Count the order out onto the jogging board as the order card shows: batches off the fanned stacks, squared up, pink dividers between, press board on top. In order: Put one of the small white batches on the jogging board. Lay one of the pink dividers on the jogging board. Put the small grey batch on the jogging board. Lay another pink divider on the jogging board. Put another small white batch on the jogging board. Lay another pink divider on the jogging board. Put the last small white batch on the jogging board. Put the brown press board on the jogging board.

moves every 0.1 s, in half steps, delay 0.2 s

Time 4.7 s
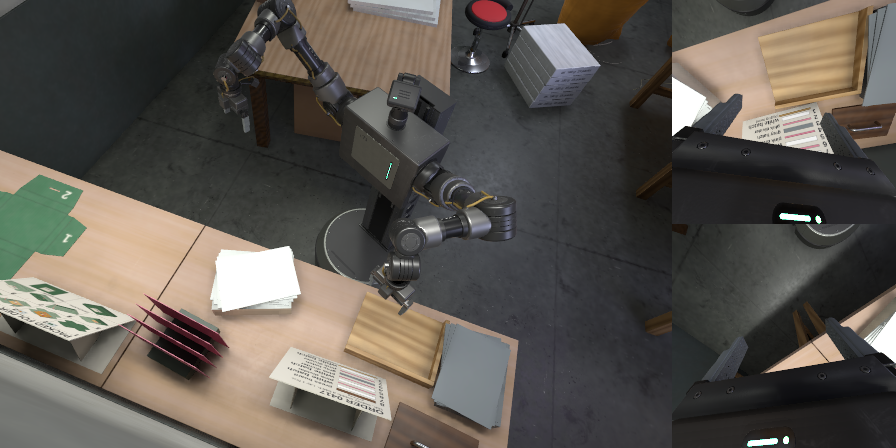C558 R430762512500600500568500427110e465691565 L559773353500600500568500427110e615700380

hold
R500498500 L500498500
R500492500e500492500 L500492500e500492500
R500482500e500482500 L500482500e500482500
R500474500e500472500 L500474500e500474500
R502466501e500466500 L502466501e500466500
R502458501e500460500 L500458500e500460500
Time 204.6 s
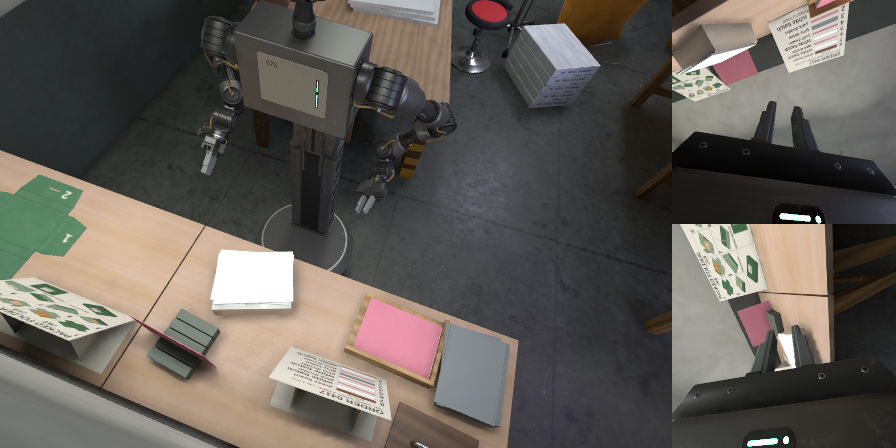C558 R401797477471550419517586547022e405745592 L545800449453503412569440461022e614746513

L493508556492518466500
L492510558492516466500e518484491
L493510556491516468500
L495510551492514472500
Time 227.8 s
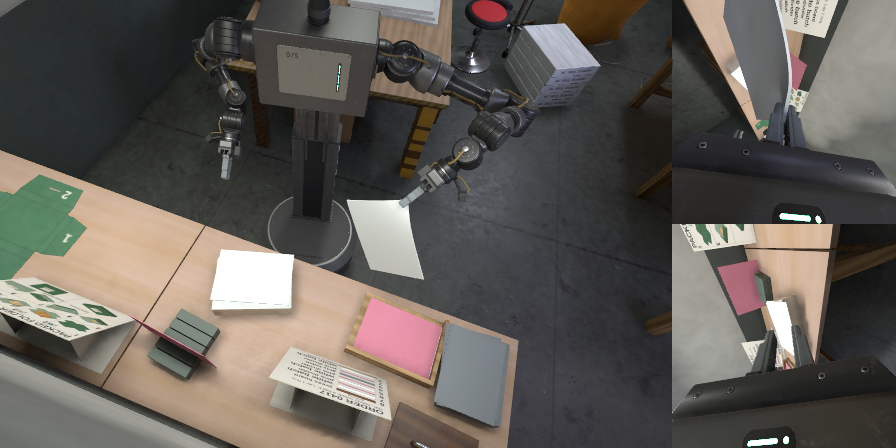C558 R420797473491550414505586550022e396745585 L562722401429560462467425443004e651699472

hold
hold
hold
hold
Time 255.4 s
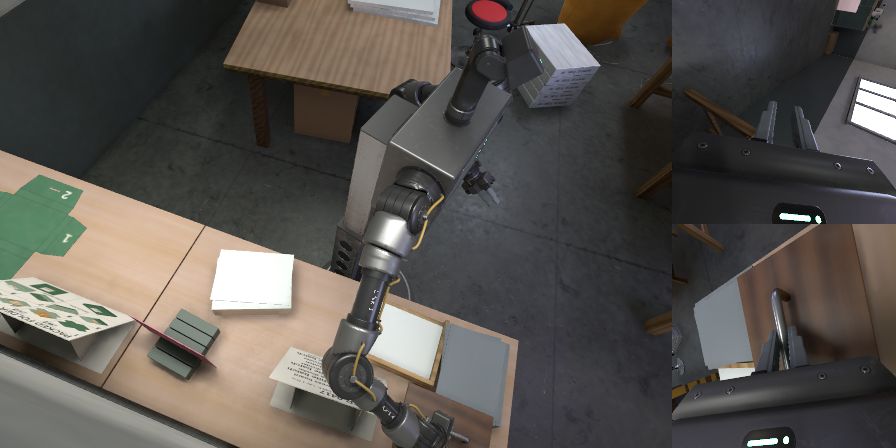C558 R610810276557581514469537412013e522725293 L674796459571550450541414471022e584745540

R525462610503490499500e486500506
R514470611503492499500e486498506
R502480607e485502508
R488492605501500498500e476502511
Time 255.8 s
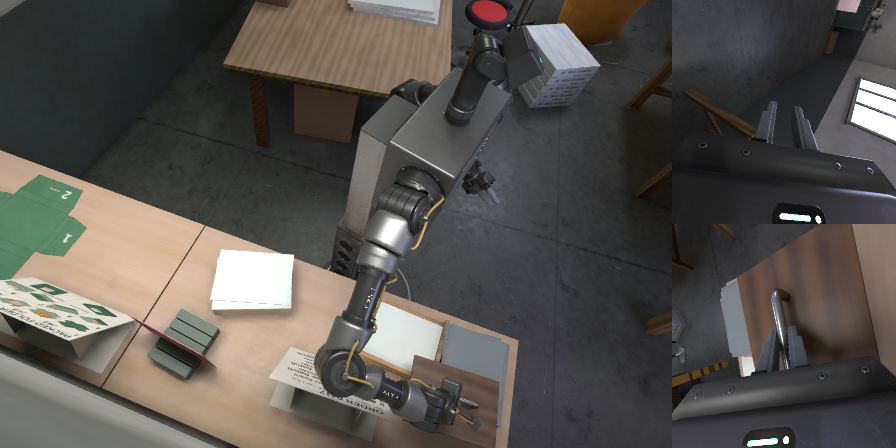C558 R615802297556581518475537411013e518725294 L674796459571550450541414471022e584745540

R472504604501504498500e467504517
R454514601503508499500e458498521
R440518592503510499500
R430520585502510501500
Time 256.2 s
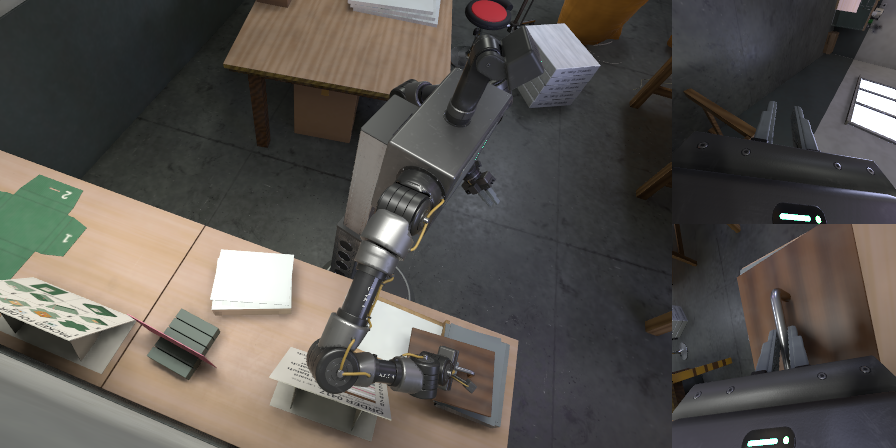C558 R612803315557580517474537411013e512726297 L674796459570550450541414471022e584745540

R423520581500510500500
R419514580500510500500
R418508582502508501500
R421502578
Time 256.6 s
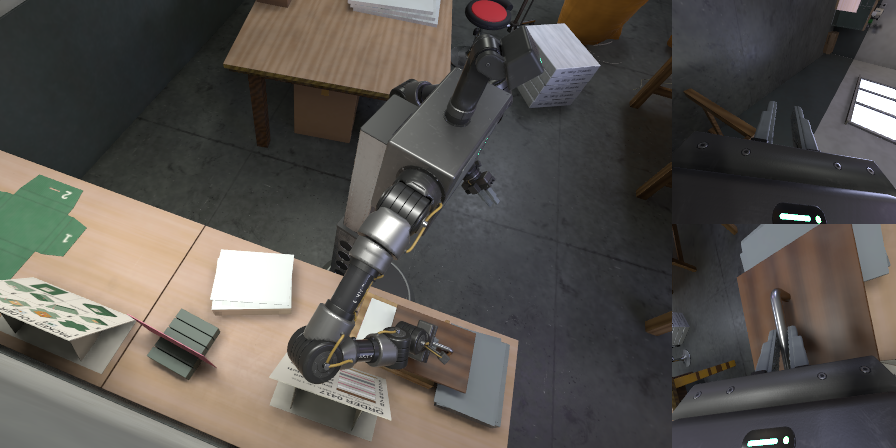C558 R596807334558580512466537414013e501724303 L674796459570550450541414471022e585745540

R430502570
R446500552500500500500
R466500536
R485498516
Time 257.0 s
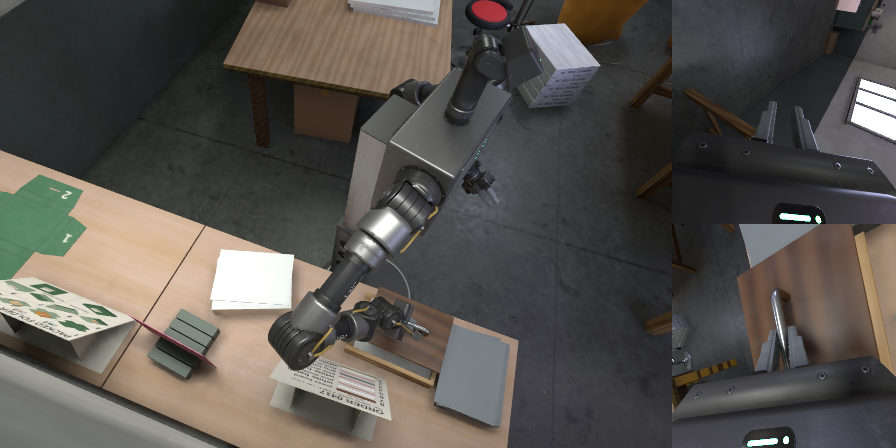C558 R583808347558580511465538414013e493722309 L674796459571550450541413471022e585745540

hold
hold
hold
hold
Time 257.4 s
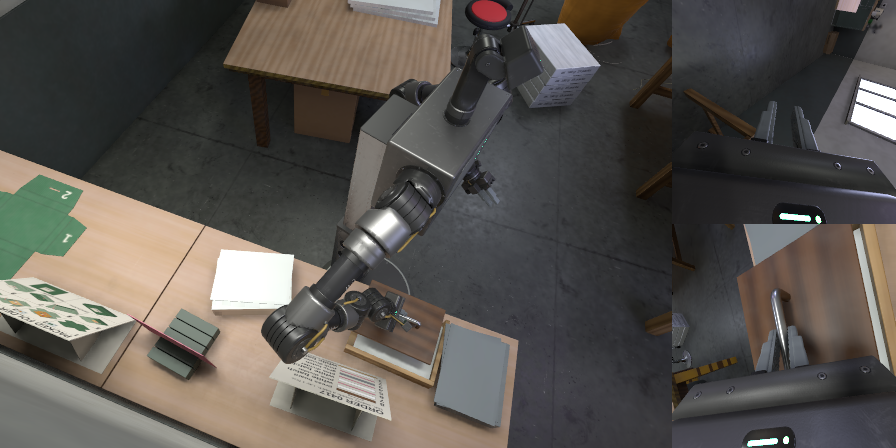C558 R579808350558580511465538414013e492722310 L674796459571550450541413471022e585745540

R501504498
R501512496
R505526491
R506536487
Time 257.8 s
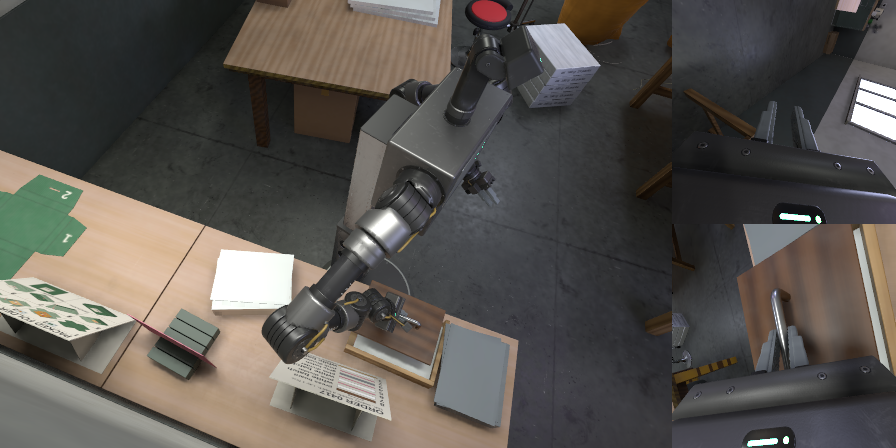C558 R580810350558580511465538415013e492723311 L674796459571550450541413471022e585745540

R507544483
R505546483
R506544481
R505538485
